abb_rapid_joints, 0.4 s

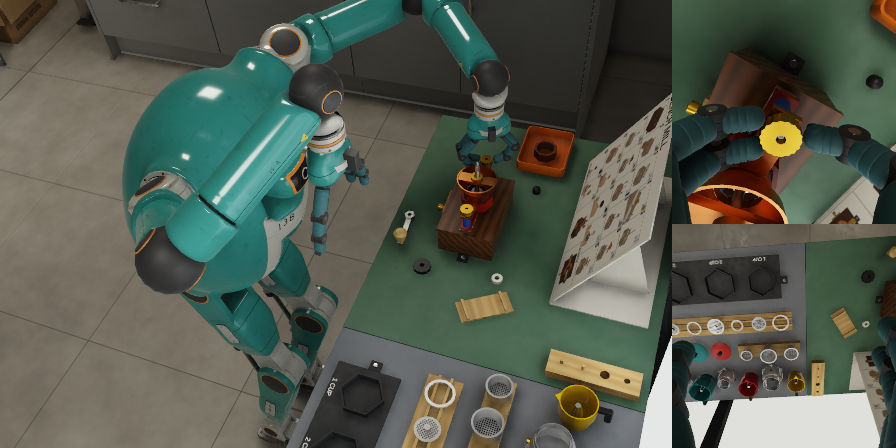R joints 133 73 -71 96 127 -115 -27, 375 -206 471, 1 0 -100, 0 100 0, 126, tips 0 -75 146, 12 74 147, -12 74 147. L joints 84 75 -70 104 -87 83 75, 471 288 123, 0 0 -100, 89 46 0, 24, tips 0 21 130, 12 -20 131, -12 -21 131. Torso joints 463. Base. Camera 789 -893 1352, -35 56 -75, 91 40 -12
T_ROB_R: MoveAbsJ [132.7,72.8,-70.8,96.1,127.0,-114.9,-27.2], vmax, fine, tool0;
T_ROB_R: g_MoveTo 126.1;
T_ROB_R: Set_thumb [0.0,-74.9,145.6];
T_ROB_R: Set_index [11.5,73.6,146.7];
T_ROB_R: Set_middle [-11.5,73.6,146.7];
T_ROB_L: MoveAbsJ [83.9,75.0,-70.4,103.9,-87.3,83.3,75.1], vmax, fine, tool0;
T_ROB_L: g_MoveTo 24.4;
T_ROB_L: Set_thumb [0.0,21.2,129.6];
T_ROB_L: Set_index [11.5,-20.1,130.9];
T_ROB_L: Set_middle [-11.5,-20.5,130.8];
Set_torso [463.2];
Set_base [0.0,0.0,0.0];

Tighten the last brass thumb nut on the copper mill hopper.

T_ROB_L: g_MoveTo 2.2;
T_ROB_L: Set_thumb [0.0,4.8,120.7];
T_ROB_L: Set_index [11.5,-4.5,124.0];
T_ROB_L: Set_middle [-11.5,-5.8,124.3];
